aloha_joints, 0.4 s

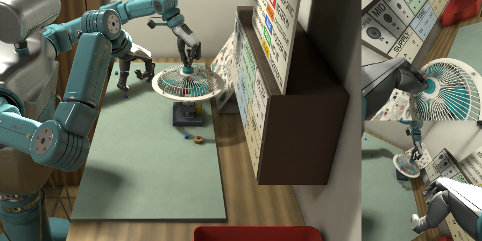R joints 114 44 -49 107 98 -98 23, 468 -164 1145, 0 0 -100, 71 71 0, 40, tips 15 9 115, 15 84 117, 6 44 74. L joints 112 46 -75 91 87 -75 16, 611 206 1032, -1 0 -100, -87 50 0, 0, tips 15 -40 125, 17 -52 126, 6 -44 74. Torso joints 190. Base. Camera 573 -1144 1671, 1 84 -54, 100 -1 1
[1.959, 0.810, -1.316, 1.584, 1.514, -1.310, 0.276, 0.00, 0.015, -0.040, 0.125, 0.017, -0.052, 0.126, 0.006, -0.044, 0.074, 1.985, 0.771, -0.862, 1.866, 1.712, -1.714, 0.395, 0.41, 0.015, 0.009, 0.115, 0.015, 0.084, 0.117, 0.006, 0.044, 0.074, 0.190, 0.000, 0.000, 0.000]

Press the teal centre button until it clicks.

[1.948, 0.814, -1.318, 1.593, 1.507, -1.301, 0.279, 0.00, 0.016, -0.047, 0.122, 0.018, -0.044, 0.123, 0.006, -0.044, 0.071, 1.985, 0.771, -0.862, 1.866, 1.712, -1.714, 0.395, 0.41, 0.015, 0.009, 0.115, 0.015, 0.084, 0.117, 0.006, 0.044, 0.074, 0.190, 0.000, 0.000, 0.000]
